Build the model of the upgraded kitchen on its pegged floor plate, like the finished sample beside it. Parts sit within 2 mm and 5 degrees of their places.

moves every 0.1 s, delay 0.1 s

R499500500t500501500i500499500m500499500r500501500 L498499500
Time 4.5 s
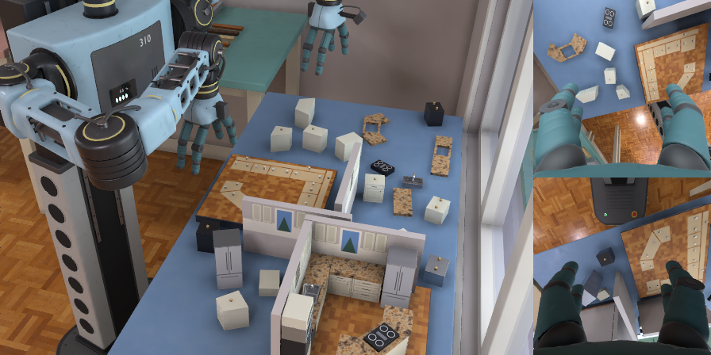C535 R470670515500600500554500584112t519434631i519566631m481566631r481434631e441624444 L534649583500600500446500416111t519566631i519434631m481434631r481566631e483589640

R501501490500498500500t500512500i500488500m500488500r500512500 L494505498
R504502474500494500500 L488515496
R507504455500488500500t500511500i500489500m500489500r500511500 L480526492
R510505439500480500500t500510499i500490499m500490499r500510499 L475533489
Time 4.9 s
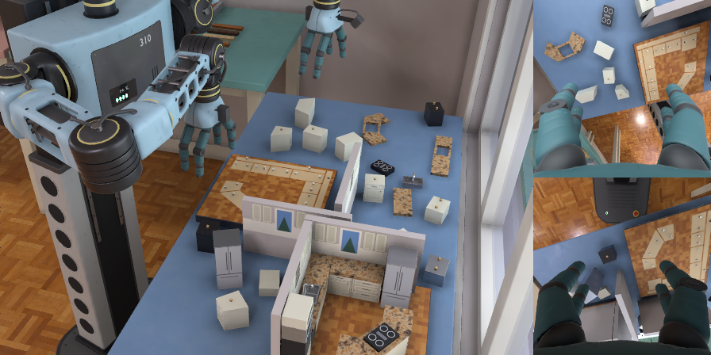C535 R471670510500600500551500586095t519445631i519556632m481556632r481444632e439624442 L533653582500600500446500416111t519566631i519434631m481434631r481566631e483589640

R512506429500473499500t500511500i500490500m500490500r500510500 L473534489
R514507424500468499500t500511500i500489500m500489500r500511500 L475531491
R514508422499465499500t500512500i500489500m500489500r500511500 L482523494
R514510422499463500500t500505500i500490500m500490500r500510500
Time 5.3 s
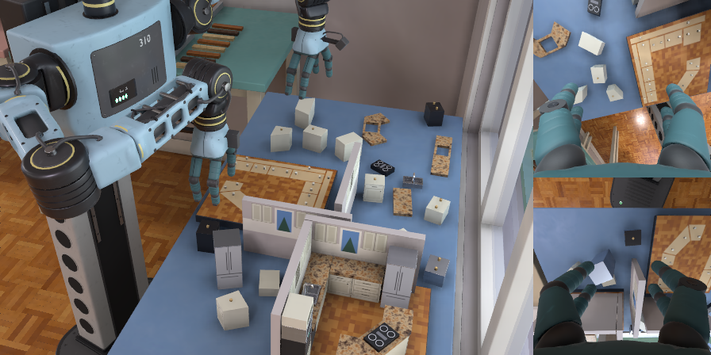C535 R475672487500600501522499598071t519457631i519545631m481545631r481455631e426627431 L525664579500600500446500416111t519566631i519434631m481434631r481566631e484590641

R514512422499464500500t500505500i500496500m500496500r500504500 L495505499
R514514423499467500500i500496500m500496500r500504500e473500489
R513520430499473499500t500506499i500494499m500494499r500506499 Le500498498
R510528441499481499500t500501500i500499500m500499500r500501500
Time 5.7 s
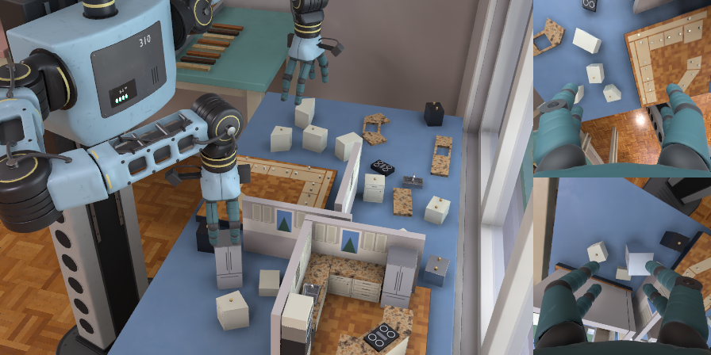C535 R480676464499600501486499599059t519463631i519539631m481539631r481461631e414628426 L523666578500600500446500416111t519566631i519434631m481434631r481566631e484591641

R507539458499488499500t500506499i500492499m500492499r500508499
R503549476t500498500i500501500m500501500r500499500
R501550490i500501500m500501500
R500544498r500497500
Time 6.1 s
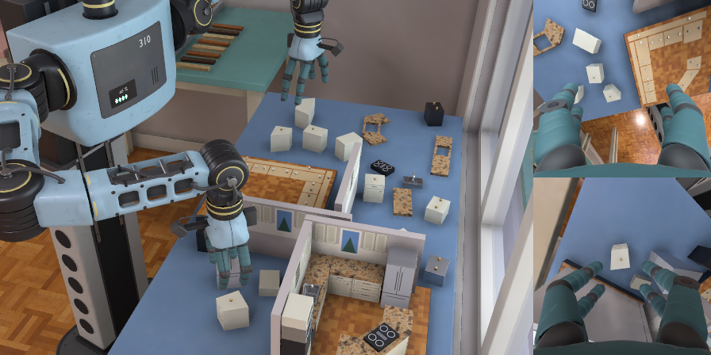C535 R483690447499600501468499595051t519466631i519534631m481534631r481466631e410631425 L523666578500600500446500416111t519566631i519434631m481434631r481566631e484590641

R499530500
R499516501
hold
hold
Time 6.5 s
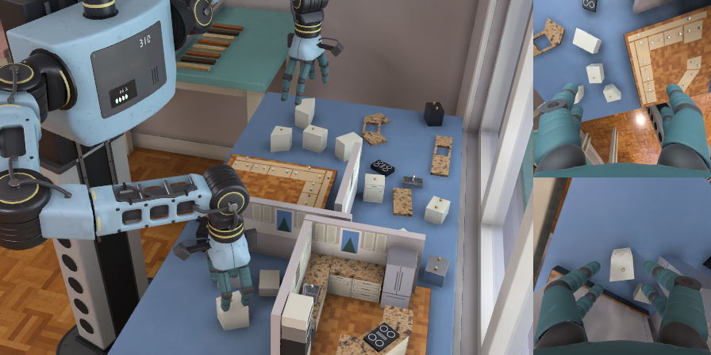C535 R483700447500600501468499595056t519464631i519536631m481536631r481464631e410636425 L523666578500600500446500416111t519566631i519434631m481434631r481566631e484590641

R499500500
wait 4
R498499500 L498499501
hold
hold
hold
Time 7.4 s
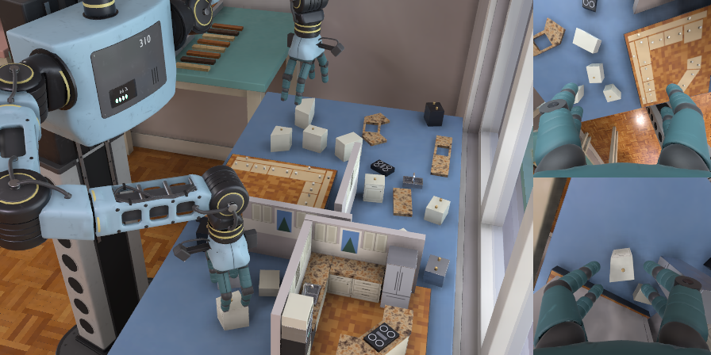C535 R483700447500600501468499595056t519464631i519536631m481536631r481464631e410636425 L523666578500600500446500416111t519566631i519434631m481434631r481566631e483590641

R499508500
R499517500
R499524500
R499526500
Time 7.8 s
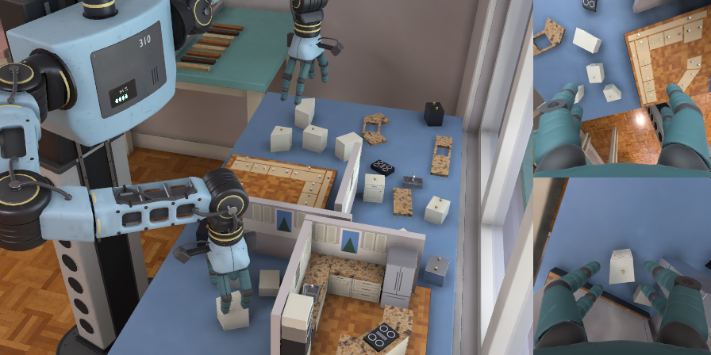C535 R483702447500600501468499595056t519464631i519536631m481536631r481464631e410637425 L523666579500600500446500416111t519566631i519434631m481434631r481566631e483590641

R498524500
R499519500
R498512500
hold
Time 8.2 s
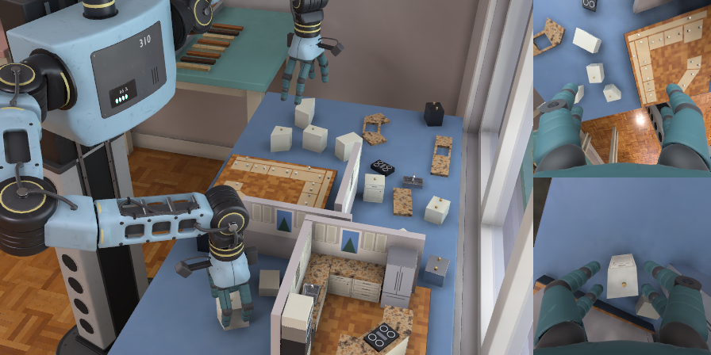C535 R483711447500600501468499595056t519464631i519536631m481536631r481464631e410640426 L523666578500600500446500416111t519566631i519434631m481434631r481566631e483590641

R499501500
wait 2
Rt500512500i500488500m500488500r500512500
hold
Rt500512500i500488500m500488500r500512500
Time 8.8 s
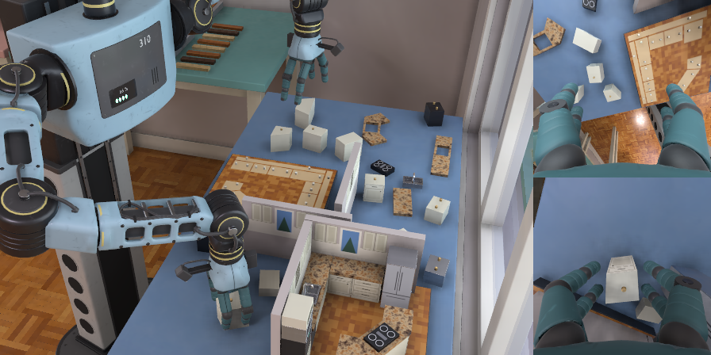C535 R483712447500600501468499595053t519466631i519535631m481535631r481465631e410641427 L523666579500600500446500416111t519566631i519434631m481434631r481566631e483590641

Rt500501500i500498500m500498500r500501500
Rt500501499i500495498m500493498r500507498
Rt500506498i500489496m500485496r500514496
Rt500509497i500485495m500481494r500519494
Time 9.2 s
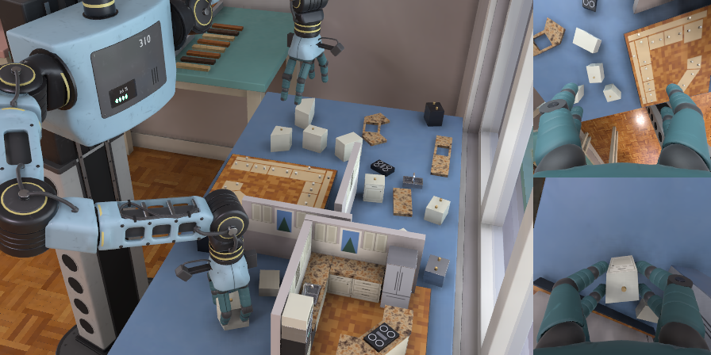C535 R483712447500600501468499595035t519474631i519525631m481528632r481471631e410641427 L523666579500600500446500416111t519566631i519434631m481434631r481566631e483590641

Rr500518495
hold
hold
R499486501r500518495
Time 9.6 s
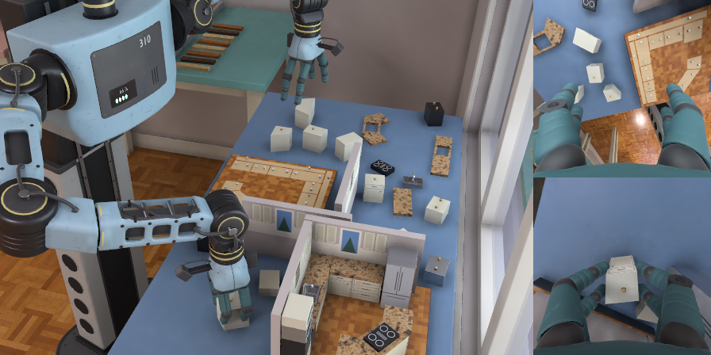C535 R483712447500600501468499595030t519476630i519523630m481527631r481472631e410641427 L523666579500600500446500416111t519566631i519434631m481434631r481566631e483590641

R499470503
R500451506500502500500
R501438510500504500500e504476497
R502431518500508500500e509474499
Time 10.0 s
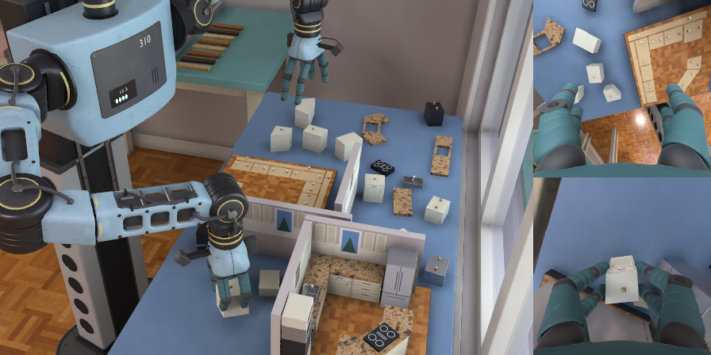C535 R483702448500600500469500595030t519476630i519523630m481527631r481472631e410638426 L523666578500600500446500416111t519566631i519434631m481434631r481566631e483590641

R503429525500513500500e512475501
R503436530500517501500e517478504
R504445532500521501500e520480506
R504460537500528501500e524485509
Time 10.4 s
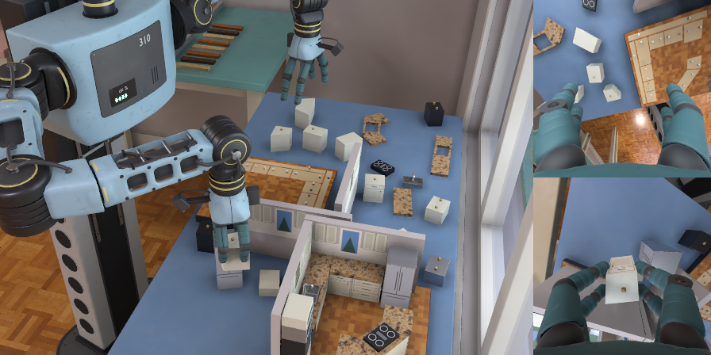C535 R484681455501600500481500598030t519476630i519523630m481527631r481472631e413630426 L523666579500600500446500416111t519566631i519434631m481434631r481566631e483589641

R505472543500535500500e526490511
R506481549500543500500e530492514
R507485552501549500500e531493517
R507487553501553500500e534492521
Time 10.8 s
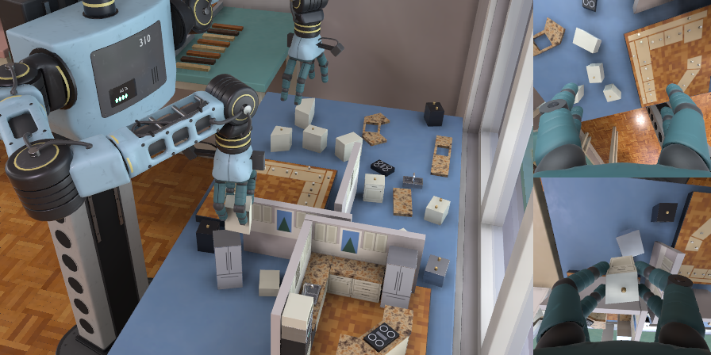C535 R487669470500600499525501597030t519476630i519523630m481527631r481472631e421625429 L523666579500600500446500416111t519566631i519434631m481434631r481566631e483590641

R507489552501555500500e533494522
R506492551500555500500e531494523 Le501501500
R506496551501555500500e530495525
R506498551501555499500
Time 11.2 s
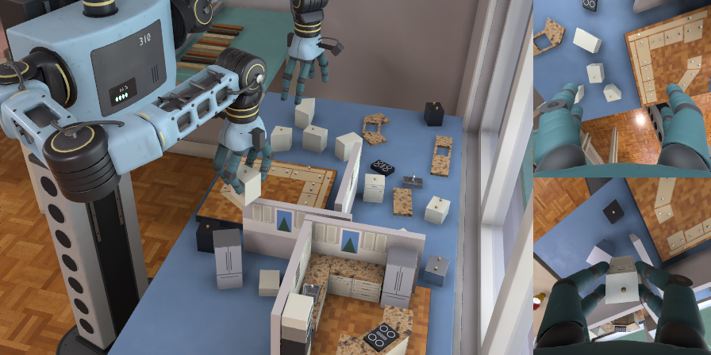C535 R489666488500600499578501563030t519476630i519523630m481527631r481472631e433623436 L523666579500600500446500416111t519566631i519434631m481434631r481566631e484589641

R506499551501554499500
R505501547500548499500
R505506543500541500500
R504519537501533500500
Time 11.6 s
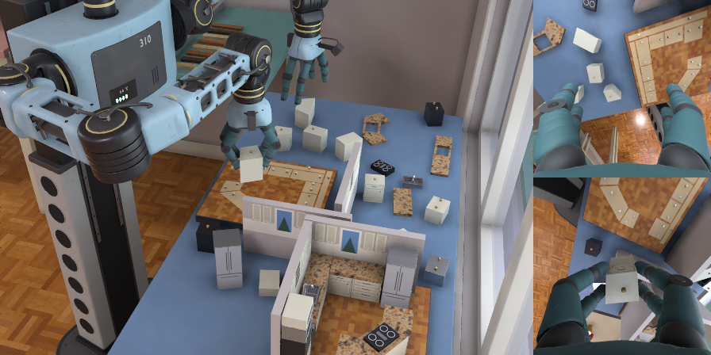C535 R492666505500600499600500508030t519476630i519523630m481527631r481472631e442622446 L523666579500600500446500416111t519566631i519434631m481434631r481566631e483590641

R504533533501527499500
R503549532501523499500 L498499499
R503559532500521499500e514525525
R502563529500517499500e512527525
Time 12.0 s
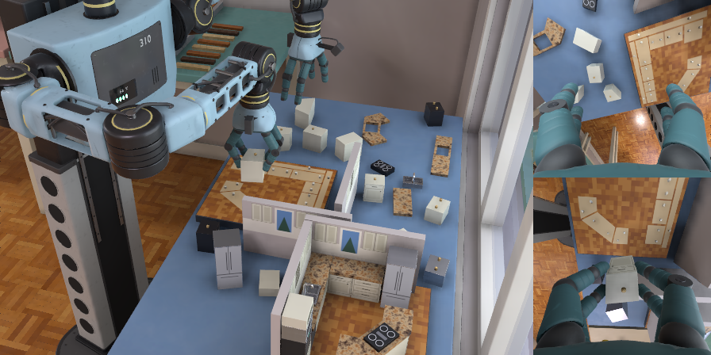C535 R494678517499600500597500476030t519476630i519523630m481527631r481472631e449626454 L523666579500600500446500416111t519566631i519434631m481434631r481566631e483590641

R502561524500512499500e508525521
R501551516501507499500e504524515
R500539509
R499523503
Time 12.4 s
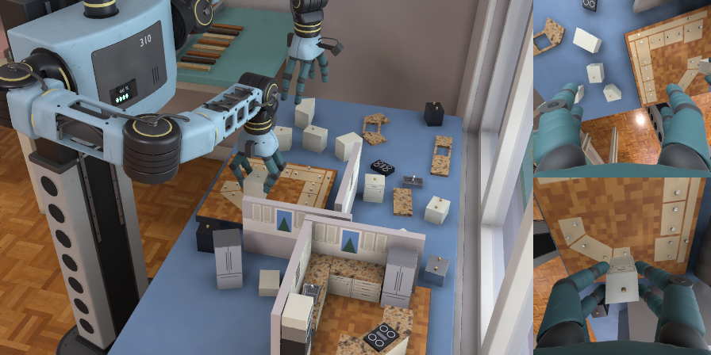C535 R495698525499600499593500462030t519476630i519523630m481527631r481472631e452634462 L523666579500600500446500416111t519566631i519434631m481434631r481566631e483590641

hold
hold
hold
hold
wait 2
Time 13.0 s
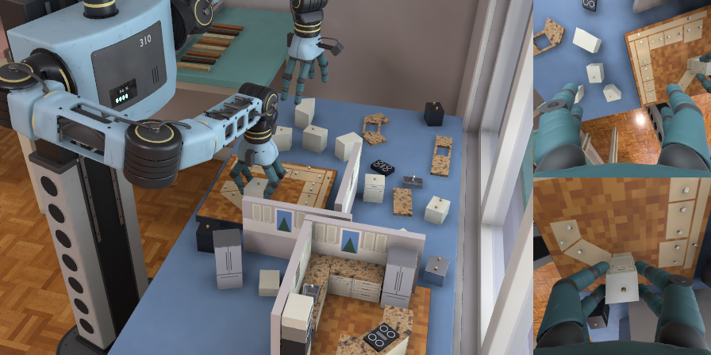C535 R495702525500600500592500462030t519476630i519523630m481527631r481472631e452637463 L523666579500600500446500416111t519566631i519434631m481434631r481566631e483590641

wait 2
R498505500500501500500
R499509500501501499500
R499510500
R499508499
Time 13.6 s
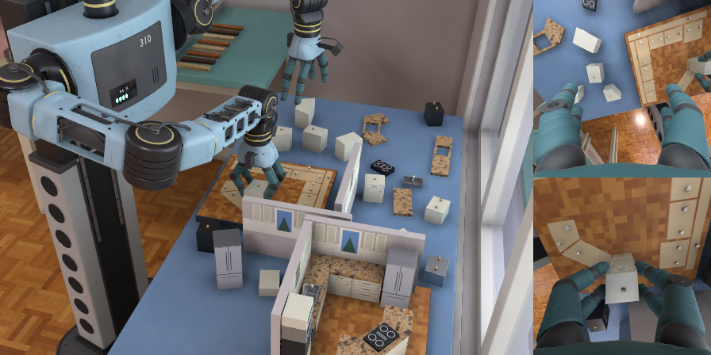C535 R495704525500600500592500461030t519476630i519523630m481527631r481472631e452638463 L523666579500600500446500416111t519566631i519434631m481434631r481566631e483590641

R498507499
R498507500
R499505500
R499503500
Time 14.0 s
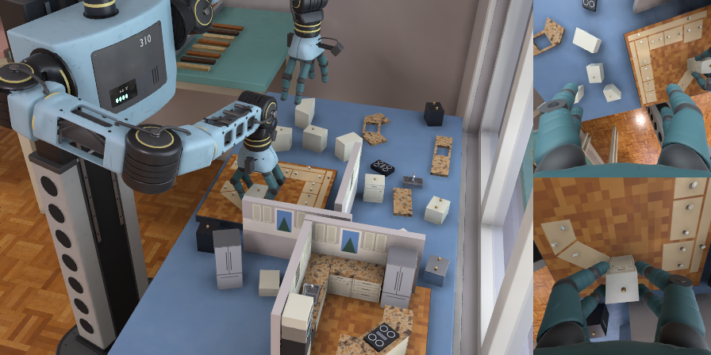C535 R495706525501600501592500461030t519476630i519523630m481527631r481472631e451640463 L523666579500600500446500416111t519566631i519434631m481434631r481566631e483590641

hold
hold
Rt500503500i500494499m500491498r500509498 Lt500488500i500512500m500512500r500488500
R499502499t500499500i500499500m500499500r500499500
R499501499t500498500i500502500m500502500r500498500 Lt500489500i500511500m500511500r500489500
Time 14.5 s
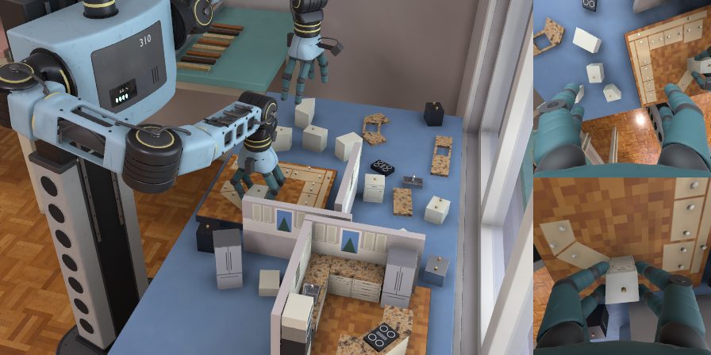C535 R495707525501600501592500461031t519476630i519523630m481528631r481472631e451640463 L523666579500600500446500416105t519560632i519439632m481439632r481561632e483590641

Rt500496500i500504500m500504500r500496500 Lt500489499i500510499m500510499r500490499
R498498500t500491500i500511500m500509500r500492500 Lt500489500i500511500m500511500r500489500
R498494500t500490501i500511501m500509500r500491500 Lt500489500i500511500m500511500r500489500
R498481500m500505500r500495500 Lt500495500i500512500m500512500r500488500
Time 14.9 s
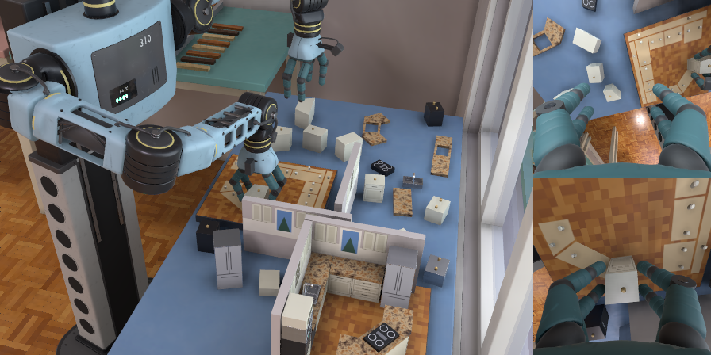C535 R495707525501600501592500461044t519469630i519529630m481533631r481467631e451640463 L523666578500600500446500416078t519546631i519452631m481452631r481548631e483590641

R498466498r500499500 Lt500495500i500504500m500504500r500496500
R492449490t500499500e498474486 Lt500496500i500504500m500504500r500496500
R487441483 Li500504500m500504500r500496500e502504502
R488454484 Lt500491499i500514499m500514499r500486499e507520509
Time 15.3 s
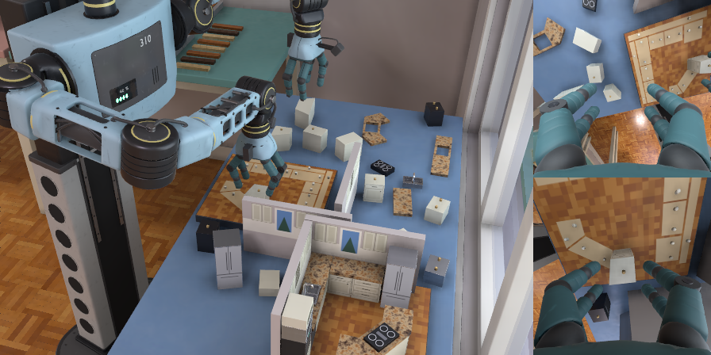C535 R494695524501600501592499461055t519464631i519536631m481536631r481463631e451636461 L523666579500600500446500416064t519540631i519459631m481459631r481541631e483590641

R492474490 Lt500497500i500504500m500504500r500496500e511539516
Lt500501500i500499500m500499500r500501500e514552518
Le515554513
Le513549509
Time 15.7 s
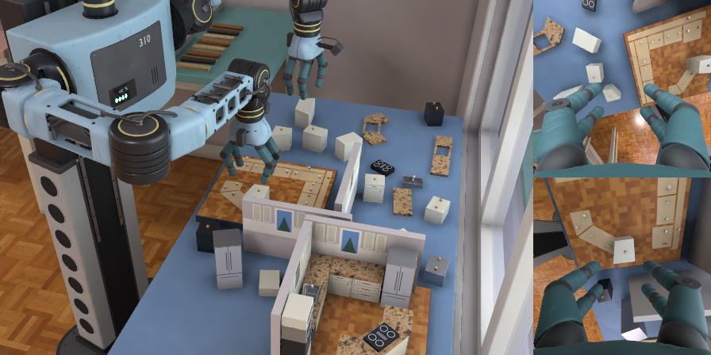C535 R492686520501600501592499461055t519464631i519536631m481536631r481464631e449630456 L523666579500600499446499416056t519537631i519464631m481464631r481536631e486600645

R498500499 Lt500501500e512540503
Le509533502
Le507526501
hold
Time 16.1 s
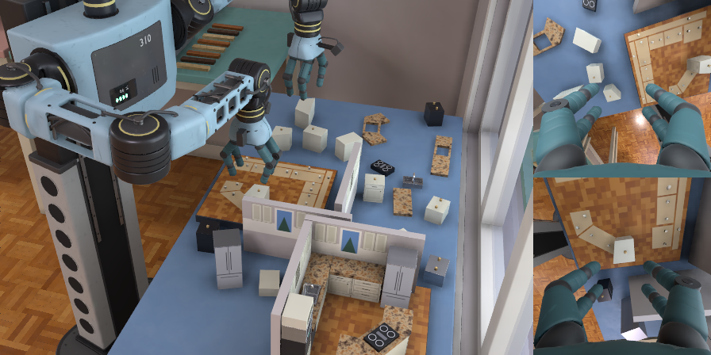C535 R492686520501600501592500461055t519464631i519536631m481536631r481464631e449630456 L523666579500600499446499416060t519539631i519462631m481462631r481538631e489614648

Le505515500
Le504513500
Le505513500
hold
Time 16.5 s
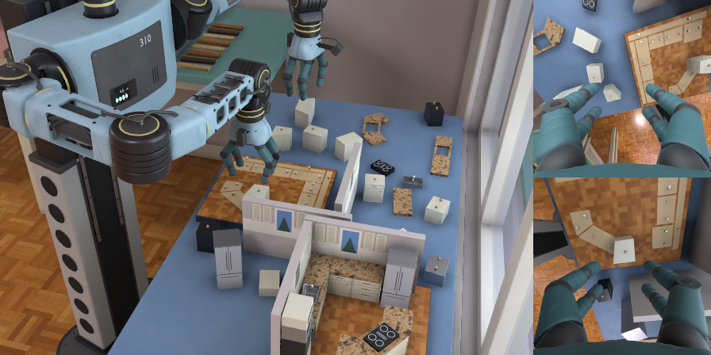C535 R492686520501600501592500461055t519464631i519536631m481536631r481464631e449630456 L523666579500600500446500416060t519539631i519462631m481462631r481538631e491619647

Re499500501 Le503509499
hold
R495492495 L496499494
R486475482 L491501480500498500500
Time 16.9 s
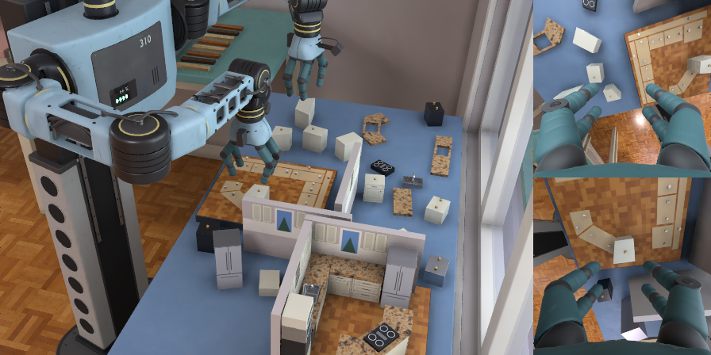C535 R492686520501600501592500461055t519464631i519536631m481536631r481464631e449630456 L523666579500600500446500416060t519539631i519462631m481462631r481538631e491622647

R477463469 L484502462500496500500e529502478
R471465459 L476504445500492500500
R466475453e481490475 L472505433500490500500e548493452
R460485445499501501500e455498457 L469506428500487500500e549489441
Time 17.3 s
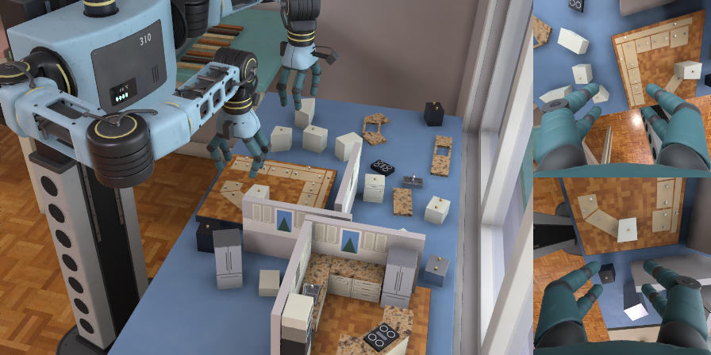C535 R485675510502600501592499461055t519464631i519536631m481536631r481464631e444625447 L518667565500600500451500413060t519539631i519462631m481462631r481538631e500623641

R455490438e443500452 L469505427500485499500
R451492433e431499452 L468505427500483499500
R450492432 L467505425499482499500
R449493432 L467505424499481500500
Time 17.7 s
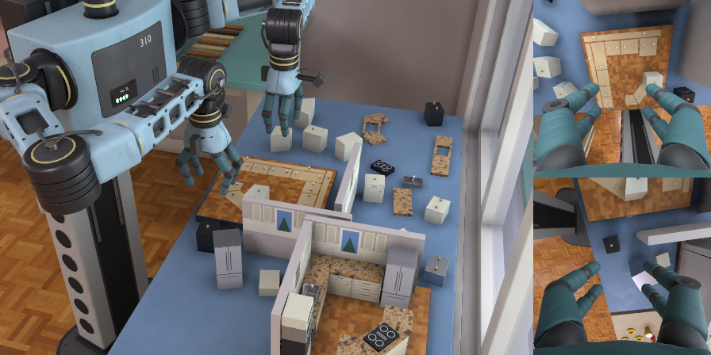C535 R471672490502600501592499460055t519464631i519536631m481536631r481464631e426625432 L508669541500600501467501406060t519539631i519462631m481462631r481538631e516620619

R450493432 L467506424499481500500
R450493432 L468506424499481500500
R450493432 L468506425498481500500
R449493433 L468506425498482500500
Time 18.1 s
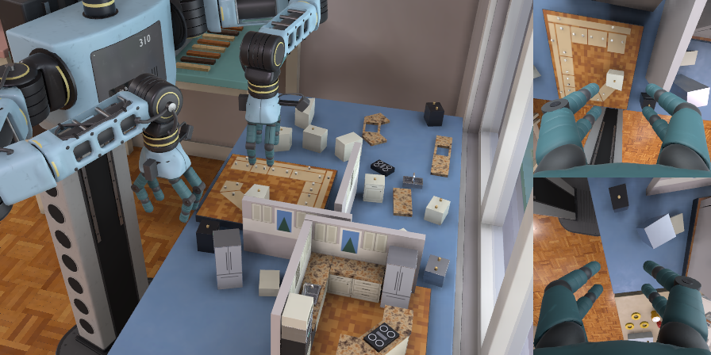C535 R454670467502600501592499460055t519464631i519536631m481536631r481464631e397625422 L497671515500600502488502401060t519539631i519462631m481462631r481538631e522618590

R450493433 L468506426498484500500
R451493434 L468506426498485500500
R454493438 L470509430498488500500
R460494447 L475516440498491500500
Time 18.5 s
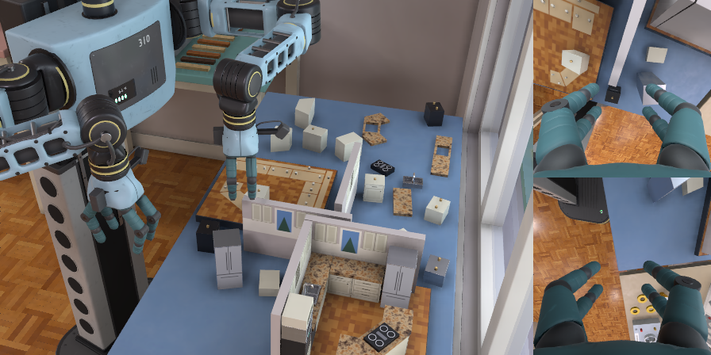C535 R438667444501600501592499460055t519464631i519536631m481536631r481464631e367624426 L486674490500600502507502400060t519539631i519462631m481462631r481538631e517619563

R470495460 L481524454498494500500
R482496477 L489528472498496500500
L495526486
R498499499499500501500 L499517495
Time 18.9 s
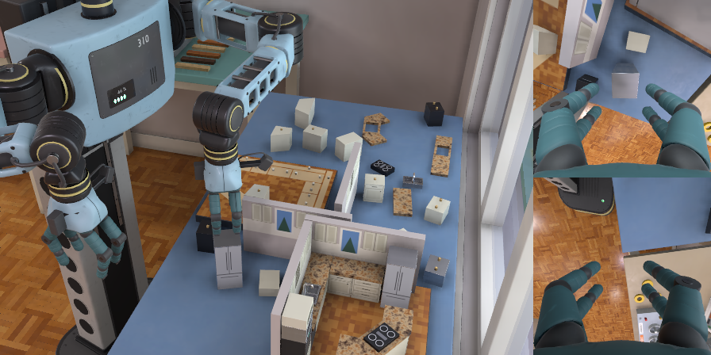C535 R429666431501600501592499460055t519464631i519536631m481536631r481464631e353623432 L480681475500600501514501401060t519539631i519462631m481462631r481538631e507622547

R499499501
L500502501
hold
hold
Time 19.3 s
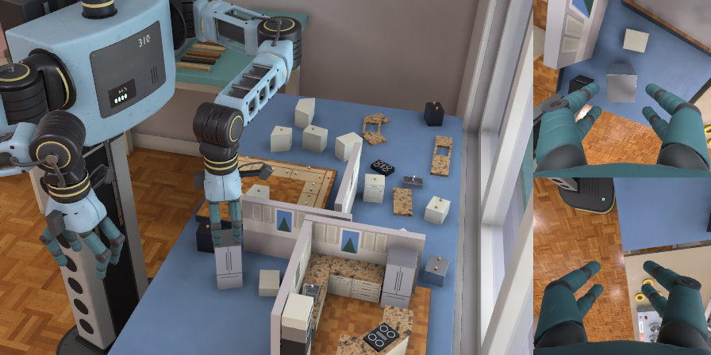C535 R428666431500600500592500460055t519464631i519536631m481536631r481464631e353622433 L480685474500600500515500401060t519539631i519462631m481462631r481538631e506624545

hold
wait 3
R500499503 L500499502
R501499503 L501499502
hold
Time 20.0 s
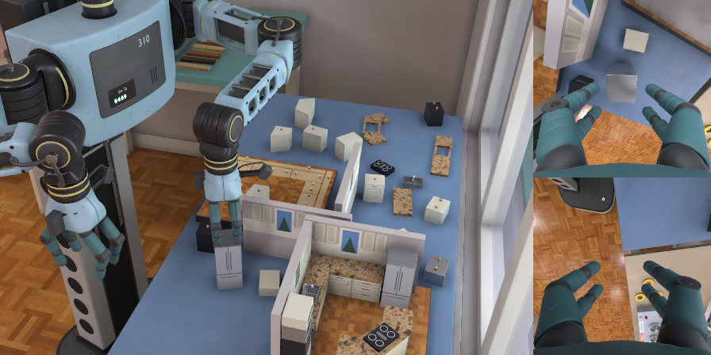C535 R428666431500600500592500460055t519464631i519536631m481536631r481464631e353622433 L480685474500600500515500401060t519539631i519462631m481462631r481538631e507624546

hold
hold
hold
L500509502
L500519502
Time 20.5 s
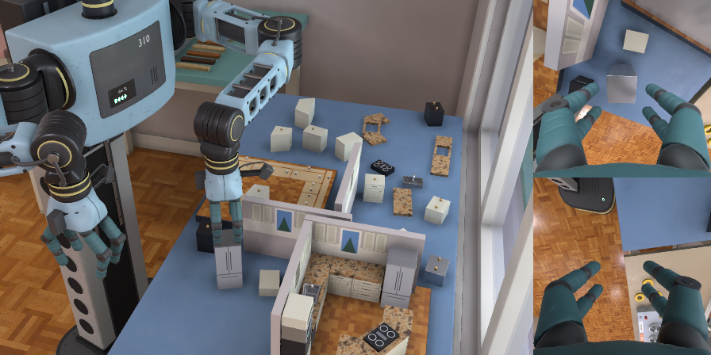C535 R429666431500600500592500460055t519464631i519536631m481536631r481464631e353622432 L480685474500600500515500401060t519539631i519462631m481462631r481538631e507624546

L500528502500501500500
L500530502
L501527502
L500522502
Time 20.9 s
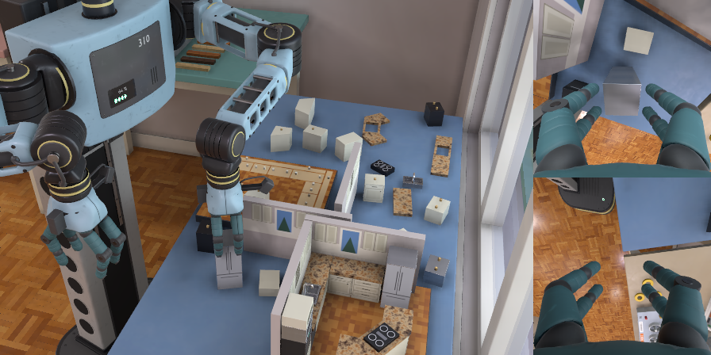C535 R429666431500600500592500460055t519464631i519536631m481536631r481464631e353622432 L481694474500600501514501401060t519539631i519462631m481462631r481538631e506628546

L500514502
hold
hold
hold
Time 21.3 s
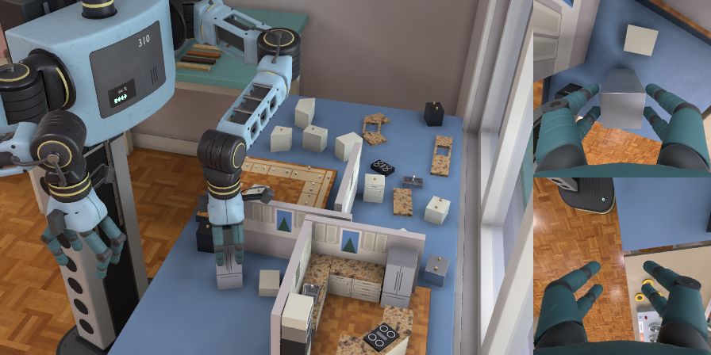C535 R429666431500600500592500460055t519464631i519536631m481536631r481464631e353622432 L481698474500600500514500401060t519539631i519462631m481462631r481538631e506631545

hold
Lt500488500i500512500m500512500r500488500
hold
Lt500488500i500512500m500512500r500488500
Lt500497499i500507499m500507499r500494499
Lt500488496i500521494m500521494r500480494
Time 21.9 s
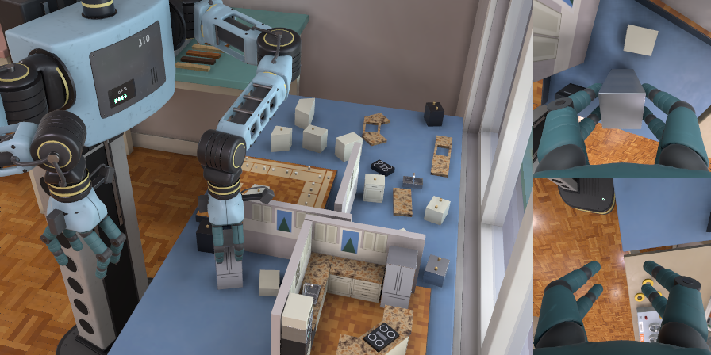C535 R429666431500600500592500460055t519464631i519536631m481536631r481464631e353622432 L481698474500600500514500401046t519531632i519468632m481468632r481531632e506631545

Lt500479493i500534487m500533487r500468488
Lt500477493i500535486m500535486r500465486
Lt500478493
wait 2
L500485502500501500500
L502470504500502500500
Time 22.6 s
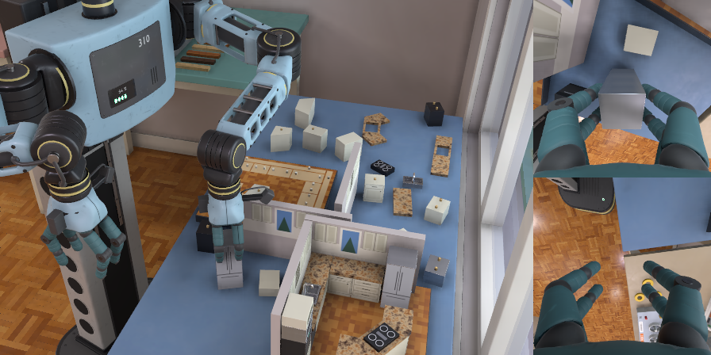C535 R429666431500600500592500460055t519464631i519536631m481536631r481464631e353622432 L481699474500600500514500401043t519530630i519470631m481470631r481530631e506631545

L505451507500504500500
L508439512500507500500
L512430516500511500500
L514426518500514500500
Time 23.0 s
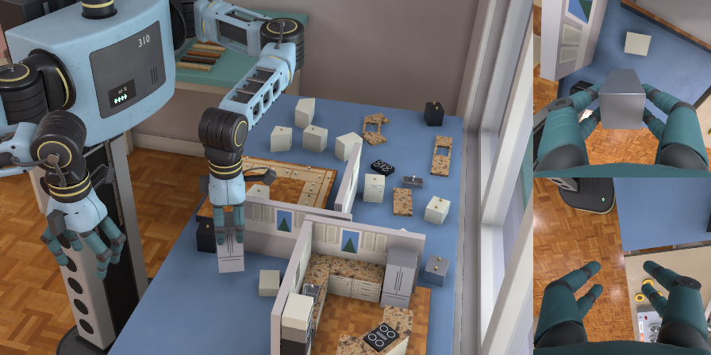C535 R429666431500600500592500460055t519464631i519536631m481536631r481464631e353622432 L482688475500600500511500401043t519530630i519470631m481470631r481530631e508625548

L514428519500517500500
L514434520500519500500
L514448520501521500500
L515463521501523500500
